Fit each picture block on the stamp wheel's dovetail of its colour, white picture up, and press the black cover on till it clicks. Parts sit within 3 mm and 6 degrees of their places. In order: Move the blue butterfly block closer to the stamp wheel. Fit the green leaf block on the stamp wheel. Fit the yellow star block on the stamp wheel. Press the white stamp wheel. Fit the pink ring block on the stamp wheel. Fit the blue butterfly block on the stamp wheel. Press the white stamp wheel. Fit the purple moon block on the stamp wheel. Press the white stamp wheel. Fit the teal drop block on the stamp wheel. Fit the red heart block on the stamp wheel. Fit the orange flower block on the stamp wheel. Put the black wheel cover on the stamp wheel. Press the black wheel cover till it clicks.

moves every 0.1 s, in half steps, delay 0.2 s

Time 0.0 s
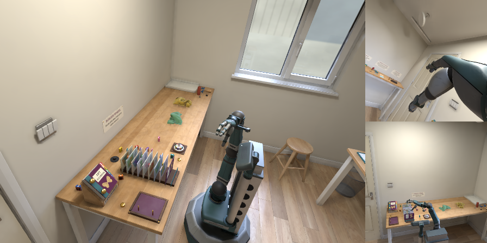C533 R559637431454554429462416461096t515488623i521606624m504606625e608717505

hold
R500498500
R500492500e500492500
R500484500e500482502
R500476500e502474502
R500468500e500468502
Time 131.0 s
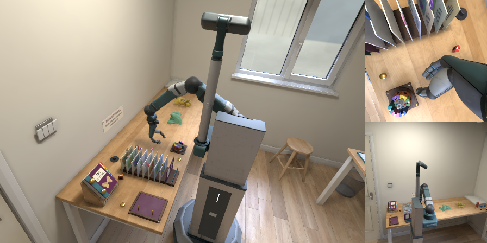C533 R478714521572568515438572469035t515522624i521571626m504572626e522602504

R460506503490432508500
R457506501490432508500
R453506502492434510500
R451506500492434510500
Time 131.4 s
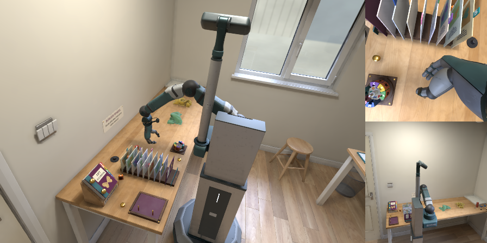C533 R467716523549575544463564433035t515522624i521571626m504572626e519607502

R450506496491432508500
R450508495493432508500
R447510493493432508500
R449510491493434508500
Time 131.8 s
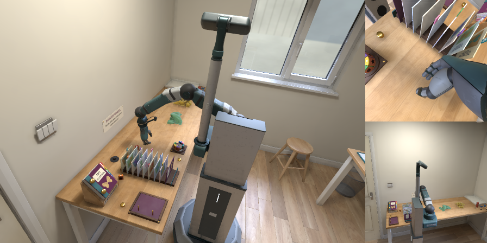C533 R457717523522579557492559420035t515522624i521571626m504572626e516612500

R450510488495440507500
R454508487495446507500
R463508488497454505500
R469508490497462505500
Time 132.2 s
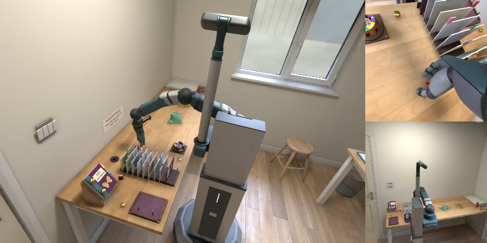C533 R443720520488582556531556423035t515522624i521571626m504572626e513618497

R476508493499470504500
R482506494498478502500
R491504496
hold
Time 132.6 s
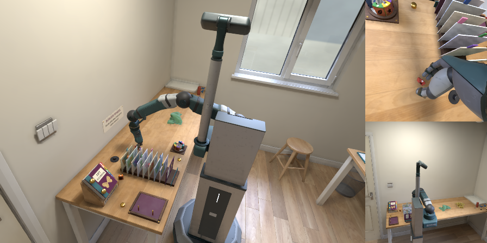C533 R437721518473583550547556432035t515522624i521571626m504572626e512622496

hold
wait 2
R502514500
R502530500500502502500
R502538500
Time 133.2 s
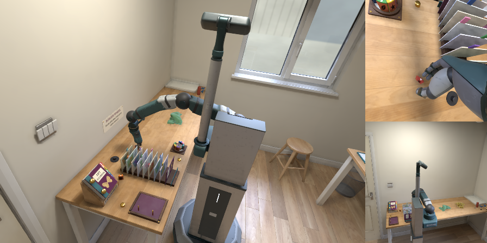C533 R437722518473583549548556432035t515522624i521571626m504572626e512623496

R502538500
R500532500
R500528500
R500516500
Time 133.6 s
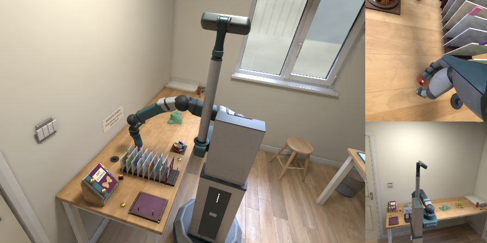C533 R437731518473582550547557432035t515522624i521571626m504572626e510628496

hold
hold
R502500500t500506500i500494500m500494500
hold
Rt500506500i500494500m500494500
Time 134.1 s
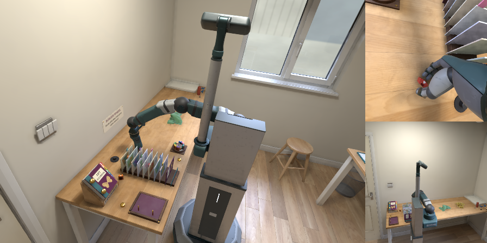C533 R437733518473582550547557432033t515523624i521570626m504571626e510629496

Rt500505500i500494500m500494500
Rt500505500i500494500m500494500
Rt500504500i500494500m500494500
Rt500505500i500493500m500494500
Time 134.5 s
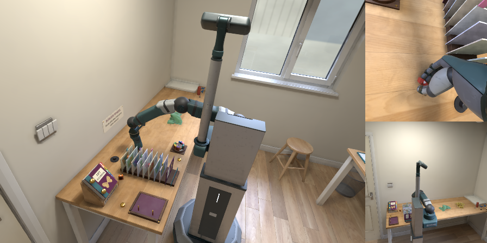C533 R437733518473582550547557432019t515529625i521563626m504564626e510629496

Rt500500499i500498500m500494500
Rt500502499i500497499m500498499
Rt500506498i500495498m500498498
Rt501511498i500493498m500498498
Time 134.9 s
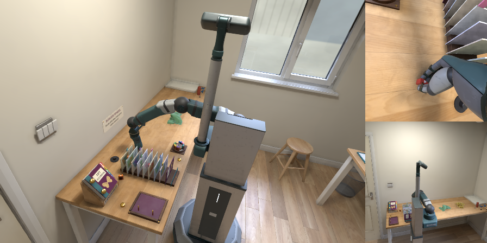C533 R437733518473582550547557432013t515531625i521559626m504558627e510629496

Rt501513497i499492497m500497498
hold
Rm500496498
hold
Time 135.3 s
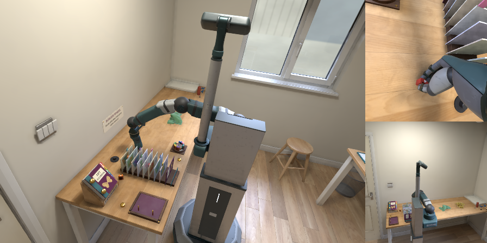C533 R437733518473582550547557432010t515533624i521558626m504558625e510629496

hold
R500484500
R503468505500504500500
R515464523500516502500
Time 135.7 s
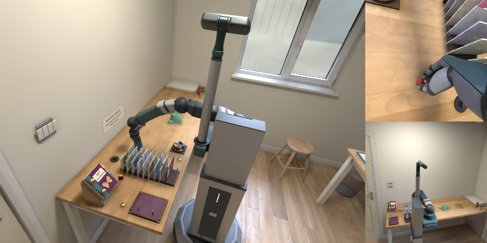C533 R437733518473582550547557432010t515533624i521558626m504558625e510628496

R528468545503530505500
R543472568504546507500
R556476580504558507500
R565476584504564507500
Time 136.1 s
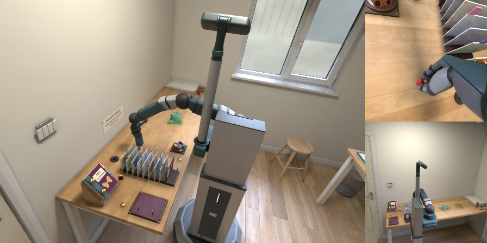C533 R443725528481581556529559425010t515533624i521558626m504558625e514619501

R570476585502566510500
R573478582502568510500
R576480578502568510500
R577480571502568510500
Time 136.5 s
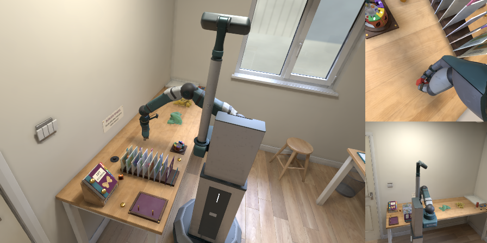C533 R456720544502579561491561421010t515533624i521558626m504558625e522607511

R578480567500568510500
R579480563501568512500
R579480561501566512500
R580480556501566512500
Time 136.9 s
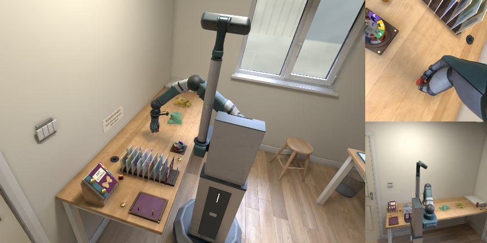C533 R474716559526580554449559438010t515533624i521558626m504558625e532598518

R579480552499568513500
R580482546499568513500
R579482544499566515500
R579482542499566515500
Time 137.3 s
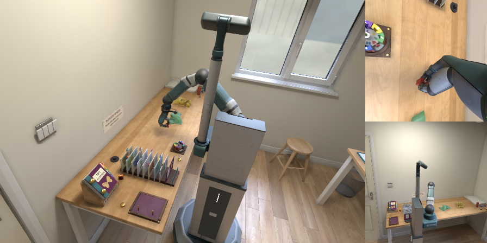C533 R492712570542583536419552472010t515533624i521558626m504558625e542590524

R578484538499566515500
R571486534499560515500
R563488527501554514500
R554492523501544512500
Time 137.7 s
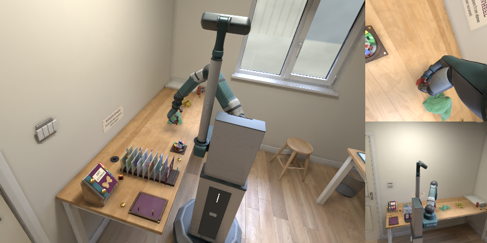C533 R510709579544589511411541520010t515533624i521558626m504558625e553584526

R547494518500536508500
R536498513499528506500
R524500509499520506500
R513502505500510502500
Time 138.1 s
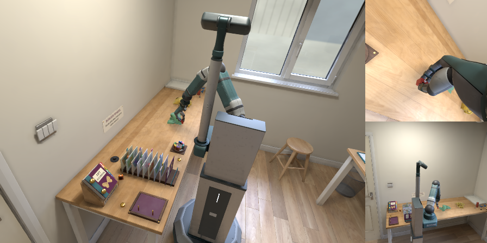C533 R519707582539592500417535543010t515533624i521558626m504558625e559581527

hold
hold
hold
R495496487500504502500
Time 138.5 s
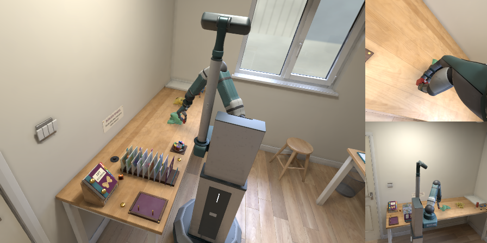C533 R521708582537593497419534548010t515533624i521558626m504558625e560581528

R487494470499510506500
R481500449498516509500
R475506434497522513500m500497499
R471514414494528518500
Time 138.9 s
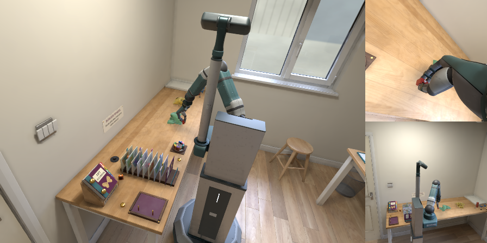C533 R519707576533594494421531553010t515533624i521558626m504558625e560579525

R468520400492532520500
R474526397490534521500
R479528402490532521500
R484526416490526519500
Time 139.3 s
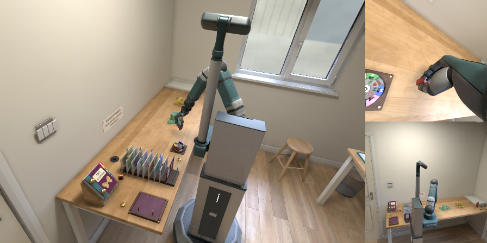C533 R512712556516597483432524569010t515533624i521558626m504558625e556577518

R487524431491522514500
R491524449492516510500
R494522464495510507500
R498512482497506505500
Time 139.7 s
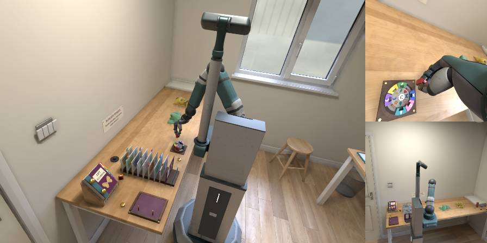C533 R509717541502597475442521578010t515533624i521558626m504558625e552578515

hold
hold
hold
R500502500
R500506500
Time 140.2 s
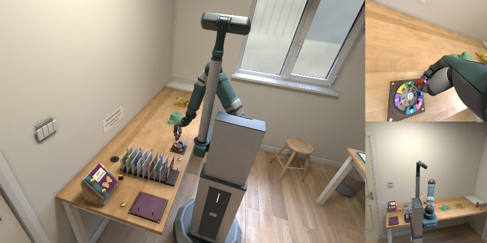C533 R509719539499596474443521580010t515533624i521558626m504558625e550579515

R500508500500502500500
R500508498498502500500
R500508498
R500510500
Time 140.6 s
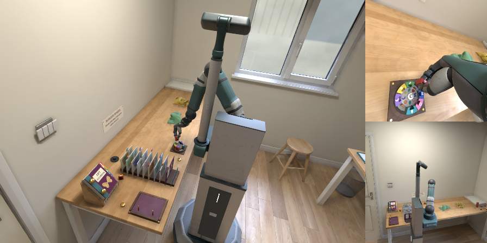C533 R509720538499596473444522580010t515533624i521558626m504558625e549580516

R502510500
R502510500
R502510498
R500508498
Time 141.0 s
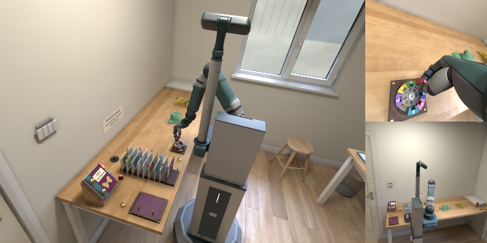C533 R509723538499596473444522580010t515533624i521558626m504558625e548581517

R500508500
R502508500
R502508498
R502508498
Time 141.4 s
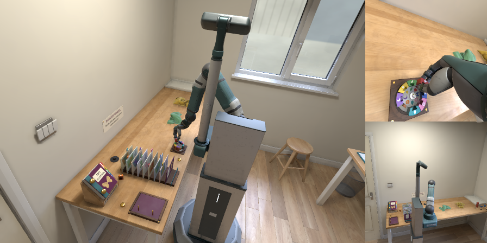C533 R509724538499596473444522580010t515533624i521558626m504558625e546583518

R500508500
R500506500
R502506500
R502506500
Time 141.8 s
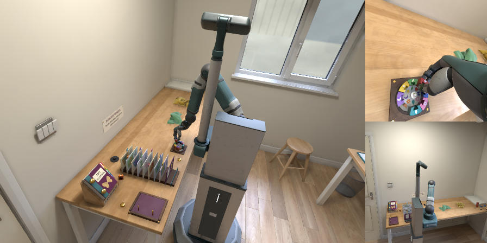C533 R509726538499596473444522580010t515533624i521558626m504558625e545584518

R502506500
R500506498
R500506498
R500506500
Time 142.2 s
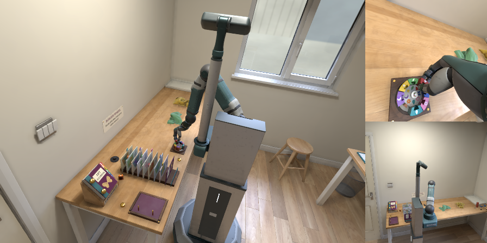C533 R509728537499596473444522580010t515533624i521558626m504558625e544585519

R502508500
R502510500
R500508500
hold
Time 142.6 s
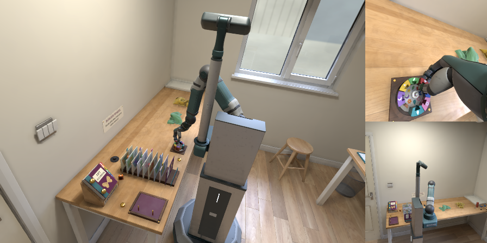C533 R510729537499596473444522580010t515533624i521558626m504558625e543587520

hold
hold
Rt500506499i500496499m500499500
Rt499500500i500499500m500499500
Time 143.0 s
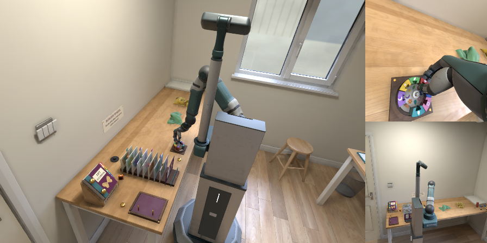C533 R509730537499596473444522580010t515533624i521558626m504558625e543587520

Rt500498500i500502500m500502500
Rt500496500i500504500m500504500
Rt500496500i500504500m500505500
Rt500497500i500504500m500505500
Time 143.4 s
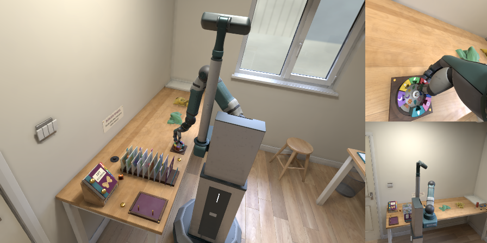C533 R509730537499596473444522580014t515531625i521560626m504560626e543587520

Rt501500500
Rt500501500
Rt500501500
hold
hold
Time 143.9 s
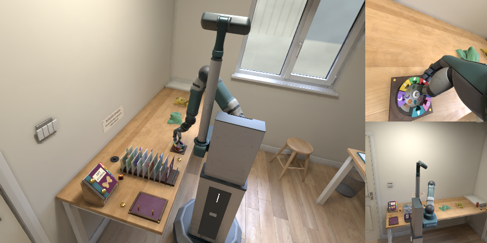C533 R509730537499596473444522580020t515529625i521564626m504565626e543587520

hold
R500484502
R498466500500498500500
R493458497503488495500
R485456495506474490500t500495500i500505500m500505500
R474456493507460484500t500490500i500510500m500510500
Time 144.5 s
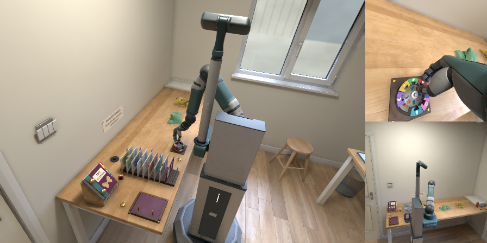C533 R509724537501597474441522578020t515529625i521564626m504565626e546582517

R467456491508448480500
R463456490510440479500
R461456488510436479500
R460458486510436479500
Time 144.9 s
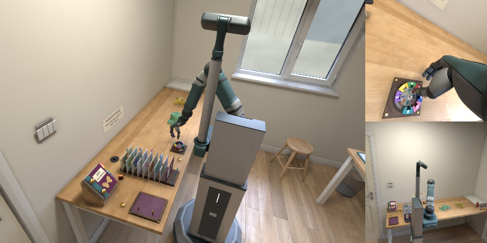C533 R504716536519597483423526558038t515520625i521573626m504574626e549577510

R458458487508436480500
R456460487508436482500
R456460487508436482500
R456460485506434482500
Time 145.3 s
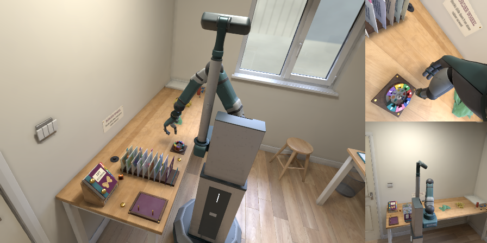C533 R495705535539592507408537513040t515519625i521574626m504574626e549576506

R454462485506434482500
R451464484505434485500
R451464484505434485500
R451462482503434487500
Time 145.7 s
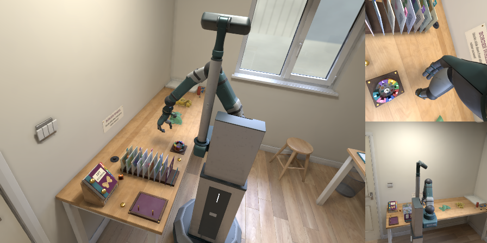C533 R487698533541587529416548475040t515519625i521574626m504574626e546577502

R451464480503436487500
R453470480501442487500
R455474481502446489500
R462478484500454492500
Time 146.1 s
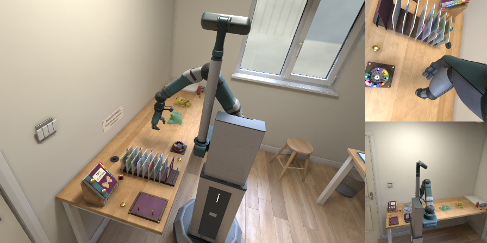C533 R475689530530582549442557441040t515519625i521574626m504574626e541579499

R470482486500464492500
R477492489499472494500
R482498492499480496500
R491500496500490498500
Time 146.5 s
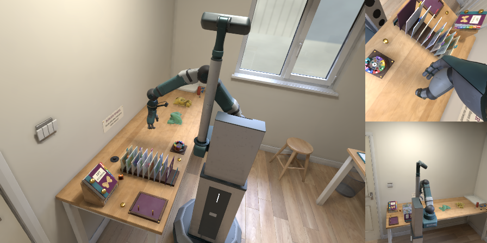C533 R467685526519580557468560427040t515519625i521574626m504574626e537582498

hold
hold
B499500501
B491500510
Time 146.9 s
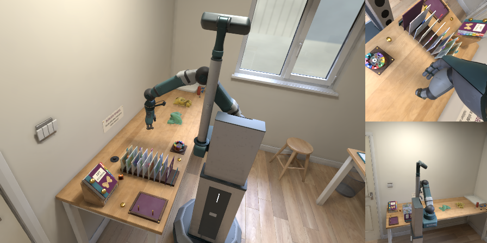C533 R465685526516580558474560424040t515519625i521574626m504574626e536583498

B477499526
R498498492 B462499543
R497498488 B451498553
B447497559
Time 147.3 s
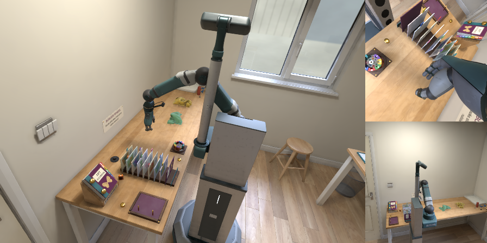C533 R459685509512580559479560423040t515519625i521574626m504574626e531583485

B449497558
B457498547
B469499532
B485500515
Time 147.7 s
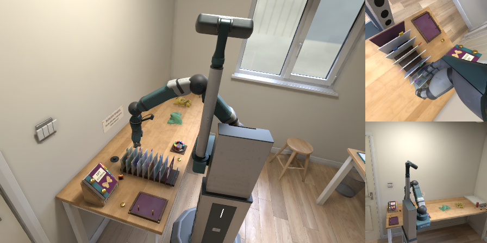C533 R449685468503580560491560421040t515519625i521574626m504574626e524583454

R502500508
hold
hold
hold
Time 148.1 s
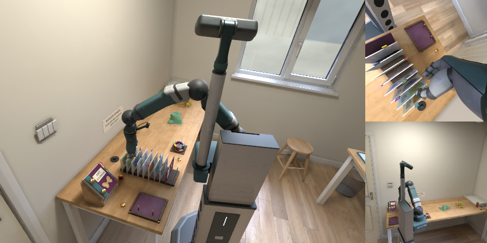C533 R448685458500580560494560420040t515519625i521574626m504575626e524583449

hold
hold
R500500502
hold
